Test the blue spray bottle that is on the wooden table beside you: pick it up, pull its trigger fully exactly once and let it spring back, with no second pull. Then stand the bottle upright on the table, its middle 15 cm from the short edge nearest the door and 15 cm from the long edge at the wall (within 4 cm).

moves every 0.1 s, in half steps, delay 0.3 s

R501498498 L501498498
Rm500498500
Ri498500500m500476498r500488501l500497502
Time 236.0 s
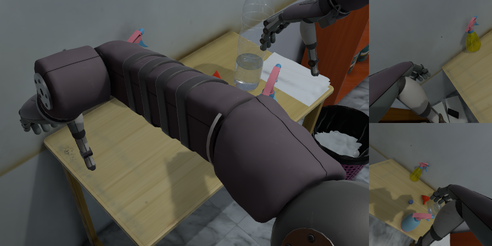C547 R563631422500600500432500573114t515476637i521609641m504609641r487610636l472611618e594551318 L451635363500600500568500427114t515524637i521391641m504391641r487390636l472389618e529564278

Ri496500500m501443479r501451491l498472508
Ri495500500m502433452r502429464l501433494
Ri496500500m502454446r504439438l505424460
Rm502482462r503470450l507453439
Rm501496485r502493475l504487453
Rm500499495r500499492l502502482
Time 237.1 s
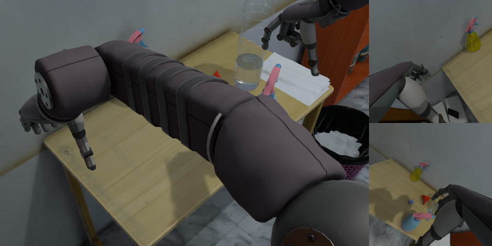C547 R563631422500600500432500573078t515477638i515606641m506535580r491532571l478531563e594551318 L451635363500600500568500427114t515523638i521392641m504392640r487391636l472391619e529564278

R506500500491520531500m500500501r500500501 L580544561517508478500t500487503i500505501m500502500
R508500500488522536500r500500502l500500501 L592552570520510473500t500497501i500502500
R509498498487524538500t500499499i500499500 L595556573525512470500t500492503i500506501m500504500
R509498498487524538500t500512503i500484500m500500497r500500498l500500498 L597558574526514466500t500487503i500509501m500506500
R507498498487524538500t500501500i500501500m501500500r499500500l499500500 L599558574529514465500t500502499i500501500m500501500e442494514
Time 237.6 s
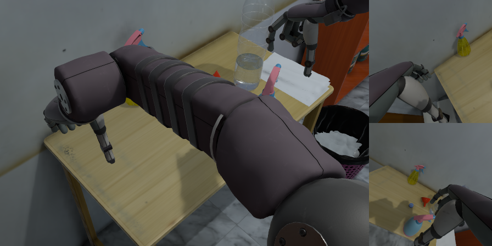C547 R563631422485599496440494580064t515486640i515597641m506535580r491532570l478532563e594551319 L464642373511599507565498424098t515511641i521399641m504397641r488398636l472396621e527564278

R509500498486524540500r500500501l500500501 L599558574529514463500t500499500i500502500m500502500
R509500498486524540500m500500502r500500501 L599558574529514463500t500514496i500493499m500497500
R507502498488524540500t500497499 L595558573530514461500
R507502498489526538500 L595558573530514461500
R507502498487526538500 L594556573531514459500
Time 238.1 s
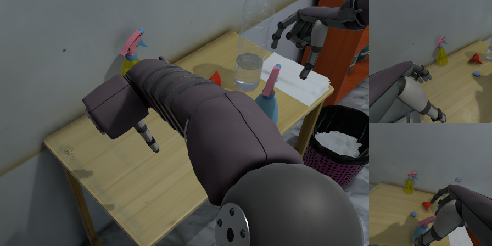C547 R563631422458590493457487589063t515488640i515597641m507535580r491532570l478532563e595552321 L485654388535591521556497417093t515509642i521403641m504400641r488398636l472396621e516563282

R507502498487524538500 L594556573532514461500e327562544
R507502498487524538500 L594554573532514461500e329586551
R507502496487524538500 L593554575530514461500e342614558
R507502496489524538500 L594552577530514461500e370634567
R506504495489524538500 L594554579529512463500
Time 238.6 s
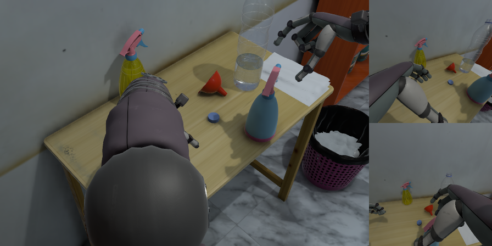C547 R563631422435576495476486596064t515487640i515598641m506535580r491532570l478532563e596553322 L506666403560573531546499411104t515517640i521398641m504398641r488398636l472396621e488571291

R506504495486524540500 L596558580529510465500
R506504495487524538500 L594560577526510468500
R506504495488522536500 L592562572523508471500
R504502495491520531500 L579558558519508476500
R504502495493514523500 L559548540513504483500
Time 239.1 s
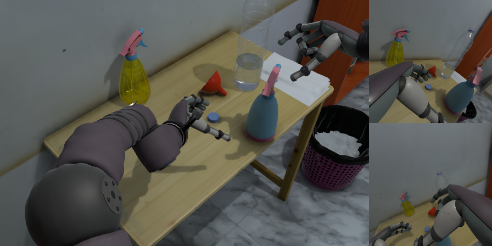C547 R563631422417556503496490599064t515487640i515598641m506535580r491532570l478532563e598553324 L527676418579550535538504408104t515517639i521398641m504398641r488398636l472396621e473597306

R501500496496510515500 L539532524510502488500
R501498496
hold
hold
L501500496500500500500
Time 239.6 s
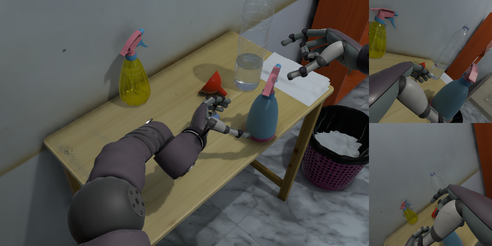C547 R563631422410543509507494600064t515487640i515598641m506535580r491532570l478532563e598554325 L539684426585538536536508407104t515517639i521398641m504398641r488398636l472396621e477614314

hold
hold
L501498498
hold
R499496496
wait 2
R499496496
hold
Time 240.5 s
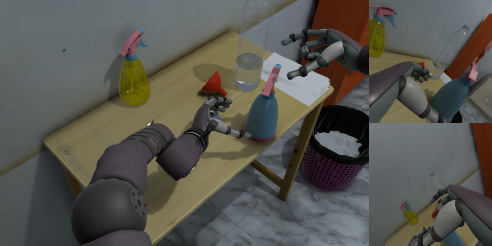C547 R563631422410542509508495600064t515487640i515598641m506535580r491532570l478532563e598554324 L540685426585537536536508407104t515517639i521398641m504398641r488398636l472396621e477615314

hold
L515500504
L532504511
L562510522
L583514530
L589516532
L577512528t500495500i500504500m500505500r500505500l500505500
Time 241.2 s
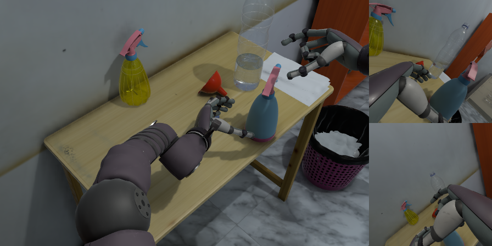C547 R563631422410542509508495600064t515487640i515598641m506535580r491532570l478532563e598554324 L544685428585537536536508407104t515517639i521398641m504398641r488398636l472396621e480617315

L555508520
L534504512t500490500i500509500m500510500r500510500l500509500
L517502505t500488500i500511500m500512500r500512500l500511500
L510498503t500488500i500511500m500512500r500512500l500511500
L506498502t500489500i500511500m500512500r500512500l500511499
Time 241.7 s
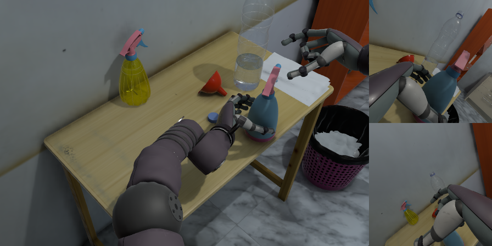C547 R563631422410542509508495600064t515487640i515598641m506535580r491532570l478532563e598554324 L558688433586537536536508407093t515511640i521403641m504404641r488404636l472402621e490624318

Lt500499500i500506500m500501500r499500500l500504500
Lt500487500m500503499r500501500
Lt501472499i500509499m500505498r500503500
Lt501461497i499514498m500509498r501505499
Lt501464497i499516498m500510498
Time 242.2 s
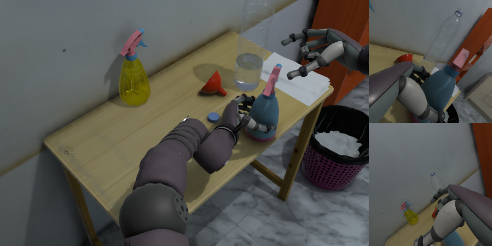C547 R563631422410542509508495600064t515487640i515598641m506535580r491532570l478532563e598554324 L559688434585537536536508407074t515504640i521415641m504414641r487414636l472415621e491625319

Lt501464496i499518497m500513498l500502500
Lr500506500
hold
hold
L499498496
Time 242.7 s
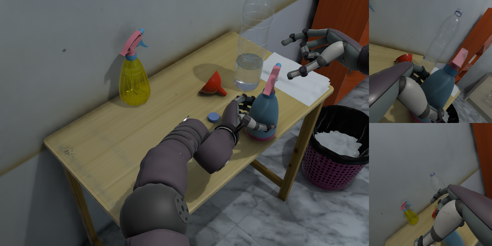C547 R563631422410542509508495600064t515487640i515598641m506535580r491532570l478532563e598554324 L559688434585537536536508407070t516499640i521415641m504414640r487414636l472416621e492625319

L500496494
hold
hold
hold
hold
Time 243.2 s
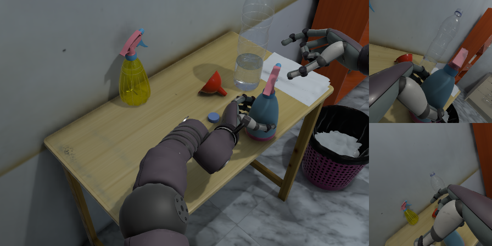C547 R563631422410542509508495600064t515487640i515598641m506535580r491532570l478532563e598554324 L559688433585537536536508407069t516499640i521415641m504414640r487414636l472416621e491624319

R490502499 L491494495t499465495
R478506504 L479488494500498500500
R457514511 L451474488500490500500
R441520516500498500500 L424460480500482500500
R427526521 L401446474501472498500
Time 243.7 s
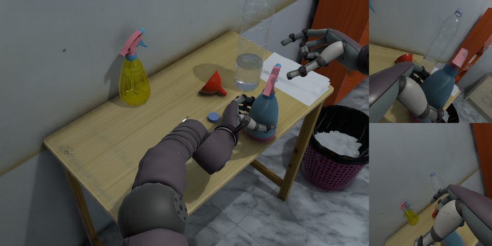C547 R562631422410542509507495600064t515487640i515598641m506535580r491532570l478532563e598554325 L558688433585537536536508407069t515499640i521415641m504414640r487414636l472416621e490624318

R419528522500496500500 L386440469500462500500
R414530523 L378438469500456500500
R416530524500496500500 L373438470500454500500
R418528524 L377442471500458500500t502465496r501506499
R425526522 L391448475502464501500
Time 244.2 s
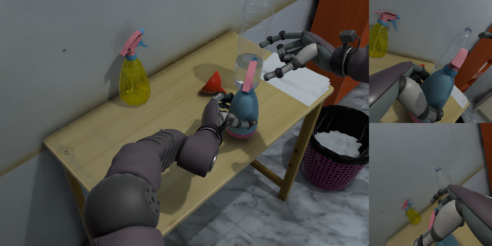C547 R548637427410542507505495600064t515487640i515598641m506535580r491532570l478532563e598556331 L540679430577537552553508416069t514499640i520415641m504413641r487413636l472416621e481608313

R439520516 L418458481502474501500
R457514511 L444470486e507464483
R476506505 L471480492500492500500
hold
L495494496
